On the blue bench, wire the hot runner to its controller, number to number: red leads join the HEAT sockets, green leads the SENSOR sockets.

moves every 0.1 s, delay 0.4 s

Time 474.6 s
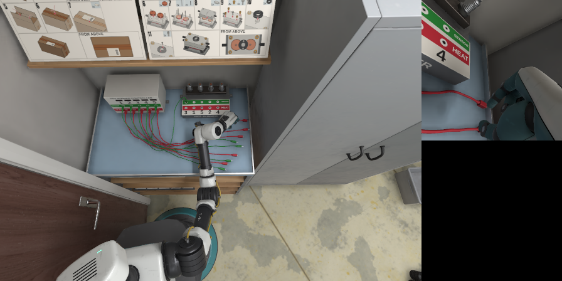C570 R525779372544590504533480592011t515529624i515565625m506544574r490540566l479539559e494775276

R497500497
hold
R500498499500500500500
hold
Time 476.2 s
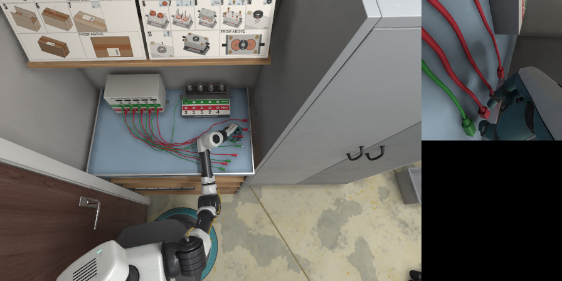C570 R535795362573567486519500598011t515529624i515565625m506544574r490540566l479539559e493781268

hold
hold
Rt500504500i501494500
Ri501494500
Rt500503500i501493499
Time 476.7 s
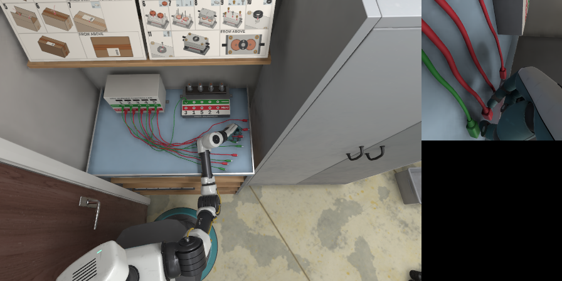C570 R535796362573567486519500598010t515529624i515565625m506544574r490540566l479539559e493781268

Rt500499500i501496499
Rt501512496i502484495m500500499r500500499l500500499
Rt503525490i505473488m500500497r500500497l500500497
Rt504534483i507466481
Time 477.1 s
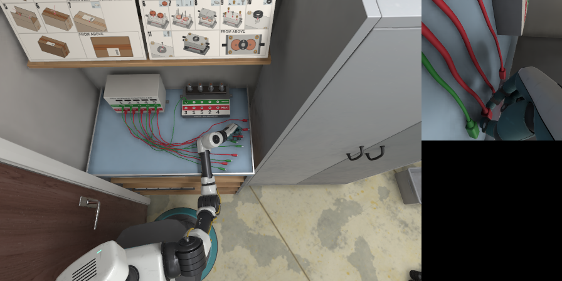C570 R535796362573567486519500598004t515534624i515561626m506544574r490540566l479539559e493781268

Rt504533484m500500497r500500497
Ri507467481m500500497r500500497l501501498
R500496499501501502500m500500497l501501498
R500491500505502505500m500500497r500500497l501501498
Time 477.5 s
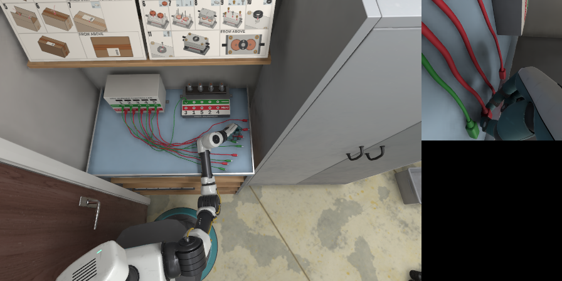C570 R535796362573567486519500598001t515535624i516558626m506544573r490540565l479539558e493781268

R495482504510504511500t504529486i506469484m500500497r500500497l500500498
R486473509516507517500t503522491i504477490m500500497l500500498
R475468516519509521500t502515495i503484494m500500497r500501497l500500498
R464470521519509523500m500500497l500501498
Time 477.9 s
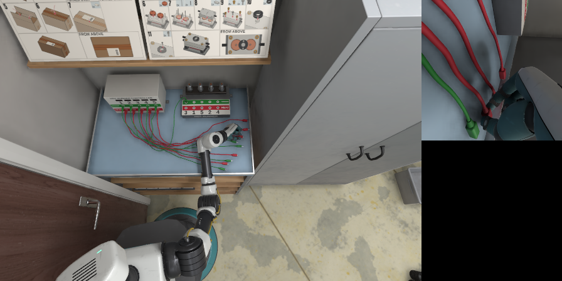C570 R535796362572568486519500598000t515536624i516557626m506544569r490540561l479540555e493781268

R456474525517508522500m500500497
R453478526515508521500m500501498r500501499
R451481526514508520500
R451483525513507519500
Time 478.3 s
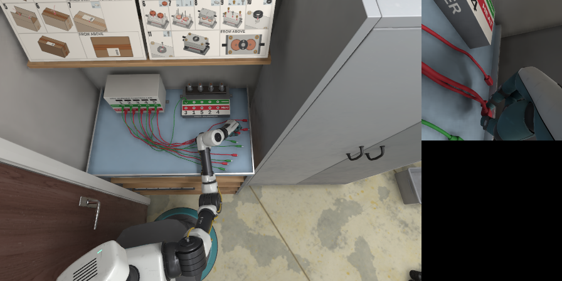C570 R529788366555583496529486595000t515536624i517558626m506544566r490540558l479541553e494779271

R450486524512507519500t503515495r499501499
R450488524512507519500
R449489524512507520500r500501499
R449491524512507520500
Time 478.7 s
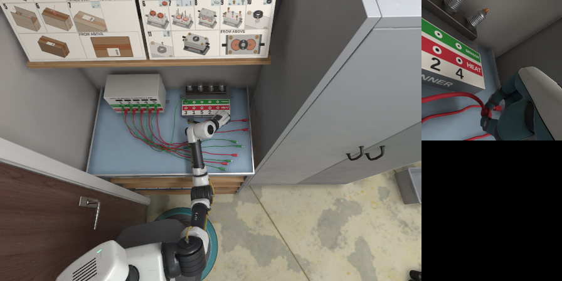C570 R510780378529595511545477586001t515535624i517558626m506545563r490542557l478541551e483774279

R450493523512508522500r500501500
R450497521512509525500t503517494i501482493
R457500516511509527500t504521492i503478491
R466504511511509528500t504524490i504475489
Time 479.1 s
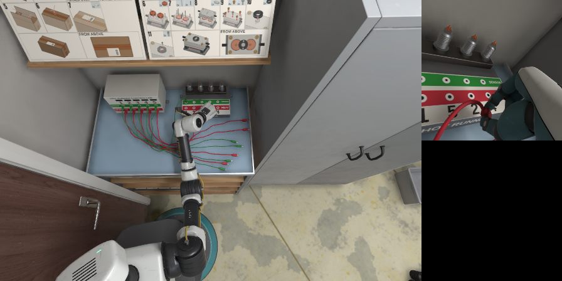C570 R489776389504597525560477577001t515535624i517558626m506545563r490542556l478541551e472768284

R477505505510508524500t503521492i504479491
R489506500507506518500t502516495i503484494
R496502498504503510500t502515495
hold
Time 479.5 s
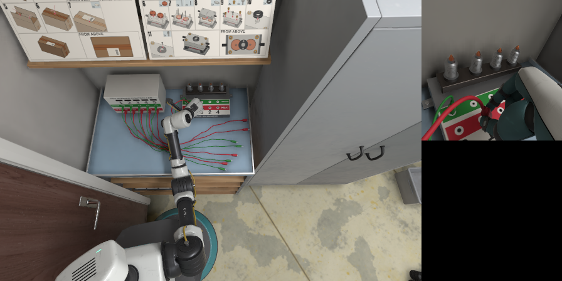C570 R468774398477588542574488566001t516535624i516558626m506545563r490543556l478541551e463764286

R499498498500500501500
hold
hold
hold
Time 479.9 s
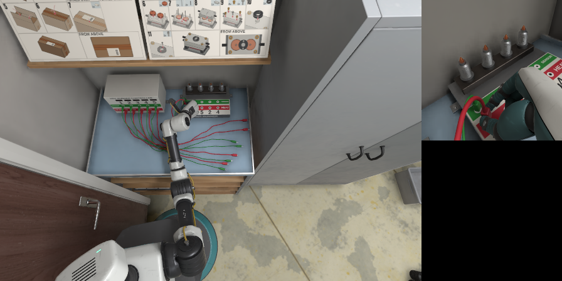C570 R462777400460575553581503558001t516535624i516558626m506545563r490543556l478541551e462767284

hold
hold
hold
R500504500497500502500
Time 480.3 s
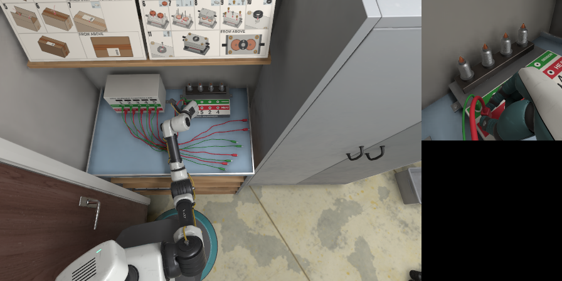C570 R462777400459574553581504558001t516535624i516558626m506545563r490543556l478541551e463767284

R500510501494501503500
R500511500495501502500
R500508499
R500505498
R499504499
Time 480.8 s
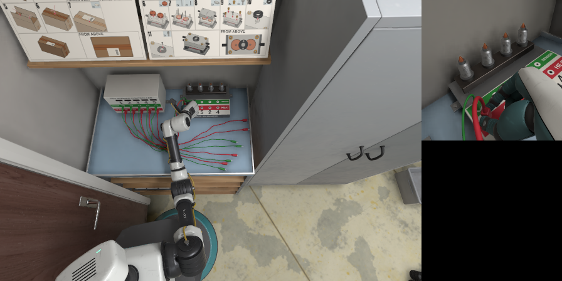C570 R462777400458575552581505558001t516535624i516558626m506545563r490543556l478541551e463767284

hold
R499502499499500500500t501517494i503482493
Rt501521492i503479491
Rt501524490i504475489
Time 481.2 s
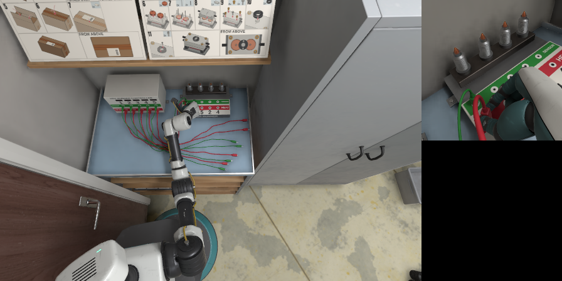C570 R462781401457576549581509557001t516535624i516558626m506545563r490543556l478541551e463766285

R498502498t502527488i505472487
R498503498t503531485i507468483
R498505498t503532484i506466481
R499506499
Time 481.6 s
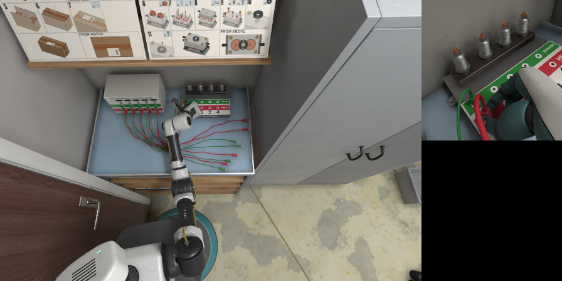C570 R462782401457576549581509557001t517535624i516558626m506545563r490543556l478541551e464766285

hold
hold
R497504498
hold
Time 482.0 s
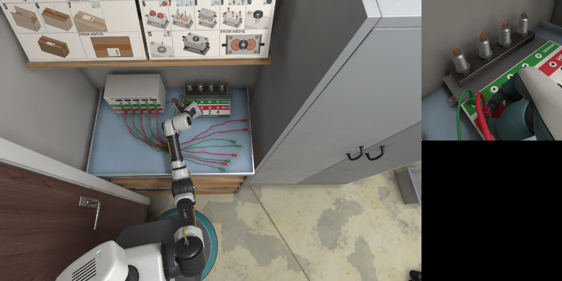C570 R462782401457576549581509557000t517537624i516558626m506545563r490543556l478541551e464766285

hold
R497505498t501531485
hold
R497508498
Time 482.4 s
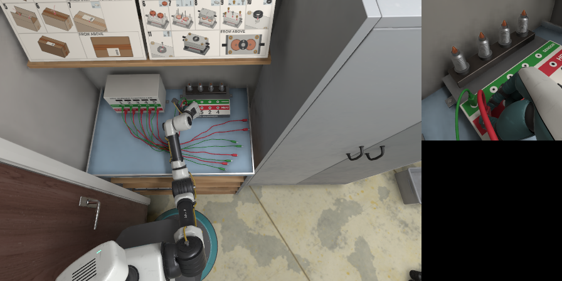C570 R463783401457576549581509557000t518537623i516558626m506545563r490543556l478541551e464766285

R497510498
R497513497
R498515497
R497515498t499531485
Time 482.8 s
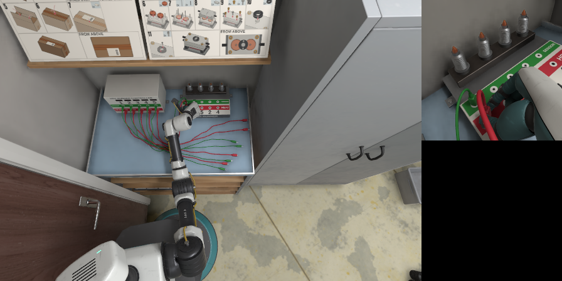C570 R462783401457576549581509557000t518537623i516558626m506545563r490543556l478541551e464766285

Rt501531485
hold
hold
R496513497
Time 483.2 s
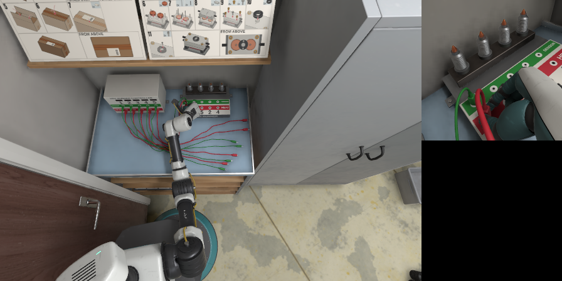C570 R463783401457575550582508557000t519537623i517558626m506545563r490543556l478541551e464767285

R494513497
R494513497
R493514497
R494515497
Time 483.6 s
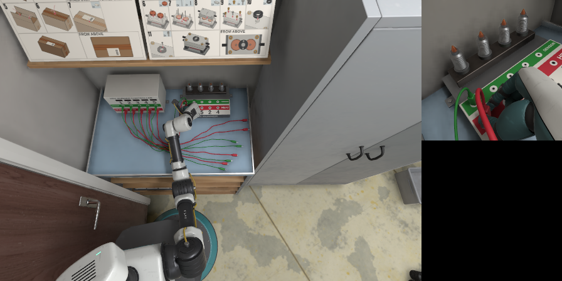C570 R463783401457575550581508557000t519537623i517558626m506545563r490543556l478541551e464767285

R494516497
hold
hold
R494515497498499497500
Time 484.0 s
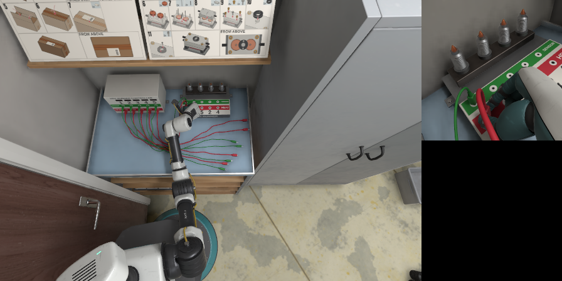C570 R462783401457575550582508557000t520537623i517558626m506545563r490543556l478541551e464767284

R493514497500499493500
R493514497501499492500
R494512498501500493500
R495513498
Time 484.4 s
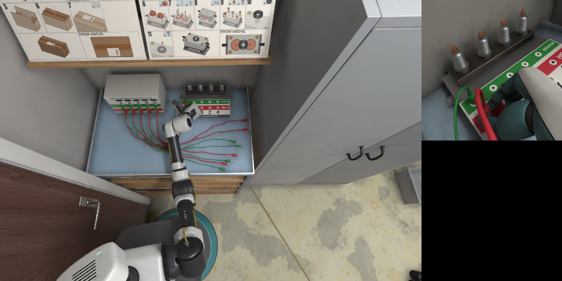C570 R462784401458575551582508557000t520537623i517558626m506545563r490543556l478541551e464767284

hold
R496514499
hold
hold
